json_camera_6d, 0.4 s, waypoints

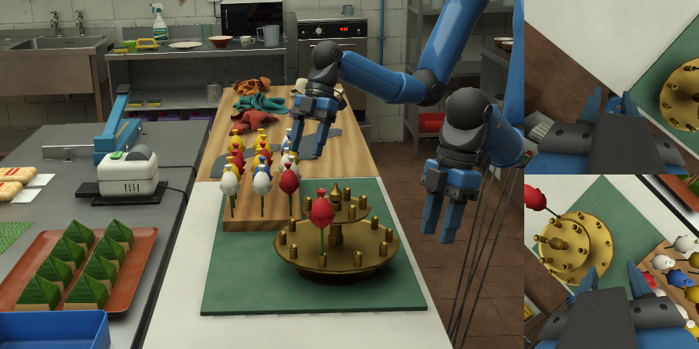R 102 -60 1612, -23 97 -3, -82 -18 55, 54. L 313 102 1224, -18 96 22, -48 -28 83, 38. Base. Camera 738, -4 -94 -34
{"right": {"position": [0.102, -0.060, 1.612], "rotation": [-0.529, -0.154, -0.834, -0.816, -0.176, 0.550], "gripper": 0.054}, "left": {"position": [0.313, 0.102, 1.224], "rotation": [-0.858, -0.041, -0.512, -0.482, -0.279, 0.831], "gripper": 0.038}, "base": [0.000, 0.000, 0.000]}

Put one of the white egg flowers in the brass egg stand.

{"right": {"position": [0.092, -0.090, 1.754], "rotation": [-0.499, -0.197, -0.844, -0.832, -0.164, 0.530], "gripper": 0.054}, "left": {"position": [0.313, 0.102, 1.224], "rotation": [-0.858, -0.041, -0.512, -0.482, -0.278, 0.831], "gripper": 0.038}, "base": [0.000, 0.000, 0.000]}
